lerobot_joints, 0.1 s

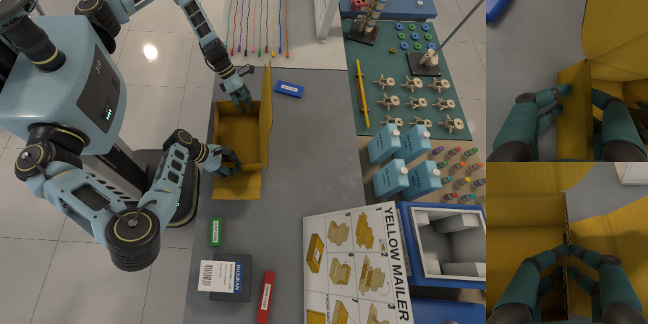R joints 99 40 -124 131 -149 74 21, 471 -125 36, 69 -2 -72, -3 -100 -1, 0, tips 19 -3 129, 19 10 130, -19 5 129, -19 -9 129. L joints 95 57 -116 116 -120 30 -8, 516 119 39, 48 -46 -74, -3 -86 52, 4, tips 17 18 131, 19 -2 124, -19 -13 128, -19 10 129. Torso joints 583. Base. Camera 505 -447 825, -1 40 -92, 100 0 -1
{"right_j1.pos": 99.3, "right_j2.pos": 40.2, "right_j3.pos": -123.6, "right_j4.pos": 130.5, "right_j5.pos": -149.3, "right_j6.pos": 73.7, "right_j7.pos": 20.6, "right_grip.pos": 0, "right_thumb_x.pos": 18.7, "right_thumb_y.pos": -3.3, "right_thumb_z.pos": 129.4, "right_index_x.pos": 18.6, "right_index_y.pos": 10.4, "right_index_z.pos": 129.6, "right_middle_x.pos": -18.6, "right_middle_y.pos": 5.2, "right_middle_z.pos": 128.6, "right_ring_x.pos": -18.6, "right_ring_y.pos": -8.9, "right_ring_z.pos": 128.6, "left_j1.pos": 95.0, "left_j2.pos": 56.9, "left_j3.pos": -115.9, "left_j4.pos": 116.2, "left_j5.pos": -119.6, "left_j6.pos": 30.3, "left_j7.pos": -8.2, "left_grip.pos": 4, "left_thumb_x.pos": 17.1, "left_thumb_y.pos": 18.3, "left_thumb_z.pos": 130.9, "left_index_x.pos": 18.6, "left_index_y.pos": -1.9, "left_index_z.pos": 124.3, "left_middle_x.pos": -18.6, "left_middle_y.pos": -12.8, "left_middle_z.pos": 128.3, "left_ring_x.pos": -18.6, "left_ring_y.pos": 9.6, "left_ring_z.pos": 128.7, "t1.pos": 583.0, "forward.pos": 0.0, "left.pos": 0.0, "turn_left.pos": 0.0}

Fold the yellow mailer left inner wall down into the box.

{"right_j1.pos": 98.9, "right_j2.pos": 39.8, "right_j3.pos": -124.0, "right_j4.pos": 130.4, "right_j5.pos": -150.4, "right_j6.pos": 74.3, "right_j7.pos": 21.2, "right_grip.pos": 0, "right_thumb_x.pos": 18.8, "right_thumb_y.pos": 6.2, "right_thumb_z.pos": 124.9, "right_index_x.pos": 17.6, "right_index_y.pos": -6.4, "right_index_z.pos": 120.7, "right_middle_x.pos": -19.6, "right_middle_y.pos": -4.3, "right_middle_z.pos": 124.3, "right_ring_x.pos": -19.6, "right_ring_y.pos": 1.2, "right_ring_z.pos": 124.4, "left_j1.pos": 94.9, "left_j2.pos": 54.4, "left_j3.pos": -114.5, "left_j4.pos": 117.9, "left_j5.pos": -126.7, "left_j6.pos": 38.2, "left_j7.pos": -1.9, "left_grip.pos": 0, "left_thumb_x.pos": 18.1, "left_thumb_y.pos": -1.0, "left_thumb_z.pos": 122.5, "left_index_x.pos": 18.6, "left_index_y.pos": 5.0, "left_index_z.pos": 121.1, "left_middle_x.pos": -18.6, "left_middle_y.pos": 9.7, "left_middle_z.pos": 118.1, "left_ring_x.pos": -18.6, "left_ring_y.pos": -8.1, "left_ring_z.pos": 118.9, "t1.pos": 583.0, "forward.pos": 0.0, "left.pos": -0.1, "turn_left.pos": 0.0}
